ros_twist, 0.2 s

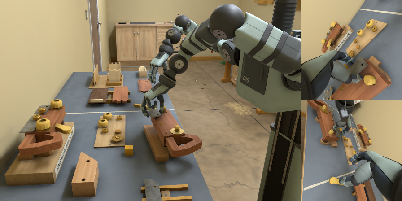R 380 -309 1021, 1 0 -100, 87 50 1, 54, tips 13 5 105, 20 73 105, 6 73 105, -8 34 55. L 455 -107 957, -5 6 -100, -100 1 5, 37, tips 12 -13 105, 20 -63 106, 6 -63 105, -9 -35 52. Base. Camera 675 746 1357, -22 -90 -37, -97 24 0

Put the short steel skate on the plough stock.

right_twist: {linear: {x: 0.032, y: 0.031, z: -0.014}, angular: {x: 0.00, y: 0.00, z: 0.00}}
right_gripper: {position: 0.054}
right_thumb: {thumb_x: 0.000, thumb_y: 0.000, thumb_z: 0.000}
right_index: {index_x: 0.000, index_y: 0.000, index_z: 0.000}
right_middle: {middle_x: 0.000, middle_y: 0.000, middle_z: 0.000}
right_ring: {ring_x: 0.000, ring_y: 0.000, ring_z: 0.000}
left_twist: {linear: {x: -0.001, y: 0.000, z: 0.005}, angular: {x: -0.02, y: 0.01, z: 0.02}}
left_gripper: {position: 0.039}
left_thumb: {thumb_x: 0.000, thumb_y: 0.006, thumb_z: 0.000}
left_index: {index_x: 0.000, index_y: -0.006, index_z: 0.000}
left_middle: {middle_x: 0.000, middle_y: 0.000, middle_z: 0.000}
left_ring: {ring_x: 0.000, ring_y: 0.000, ring_z: 0.000}
cmd_vel: {linear: {x: 0.000, y: 0.000}, angular: {z: 0.00}}
